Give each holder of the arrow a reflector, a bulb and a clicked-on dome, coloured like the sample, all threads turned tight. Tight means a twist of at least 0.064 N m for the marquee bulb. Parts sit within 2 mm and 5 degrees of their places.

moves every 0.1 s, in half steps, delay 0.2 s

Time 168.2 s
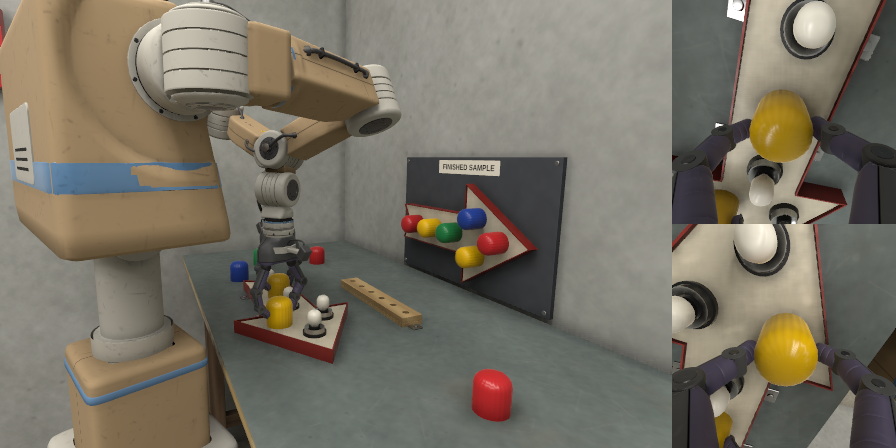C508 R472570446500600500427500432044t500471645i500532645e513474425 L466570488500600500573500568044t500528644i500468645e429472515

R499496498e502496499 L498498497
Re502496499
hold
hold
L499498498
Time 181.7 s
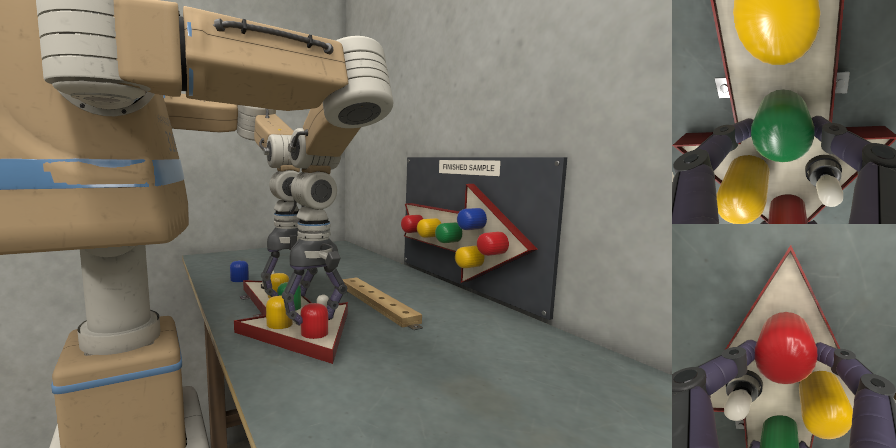C508 R490570435500600500409500458044t500471645i500532646e506473392 L474570469500600500591500542044t500529645i500469646e451473509

R496520498
R496514498 L496516500
R498508497 L496510500
R498502497 L496502500e500496500
R496496498 L496498500e500492500
L496498500e500494500
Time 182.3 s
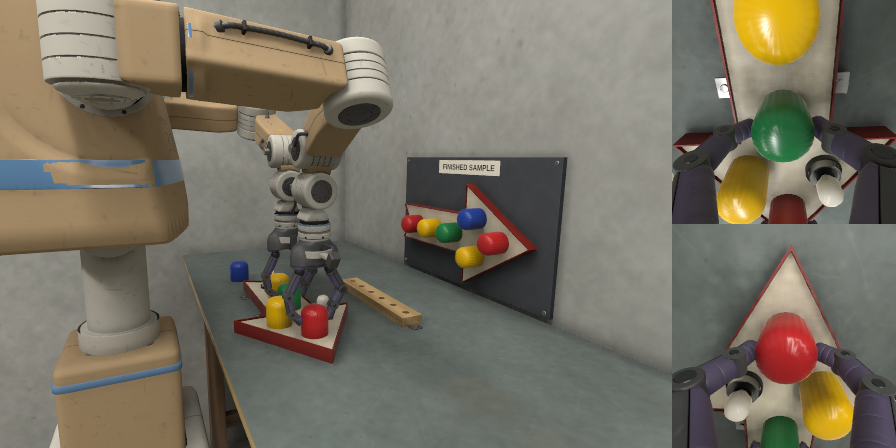C508 R490570435500600500409500458044t500471645i500532646e506473392 L474570469500600500591500542044t500529645i500469646e451473509

Le500496500
L498498501
hold
R499498498
R499496498
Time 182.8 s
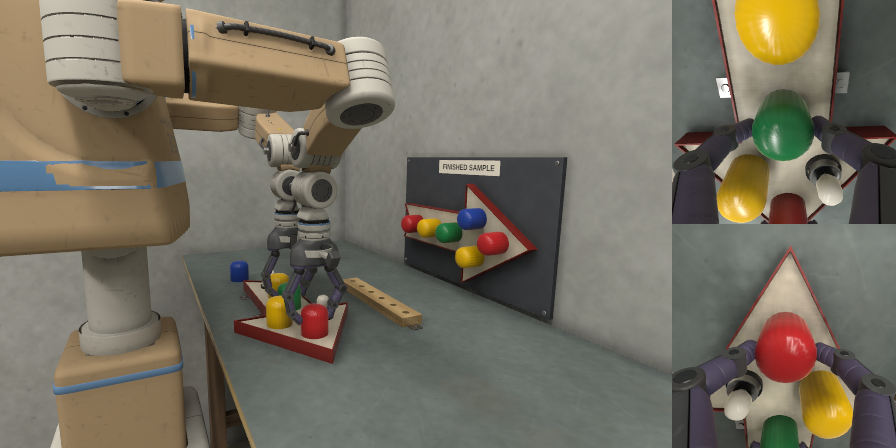C508 R490569435500600500409500458044t500471645i500532646e506473392 L474569469500600500591500542044t500530645i500470646e451472508

L497496499
hold
hold
R497500499 L497500499
hold
hold
hold
L497500499
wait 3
Rt500533487i500452477 Lt500467486i500548476
R499498498t500517495i500474493 L497498499t500483495i500526492
R499496498500502500500t500499500i500500501 L498496501500502500500t500501500i500500501
R499494498t500498500i500502500 L498496501t500502500i500498500
Rt500496500i500504500 L498496501t500504500i500496500
R497496499t500488500i500511499 L497494499t500511500i500489499
R497492499t500484500i500513499 L497492499t500515500i500485499
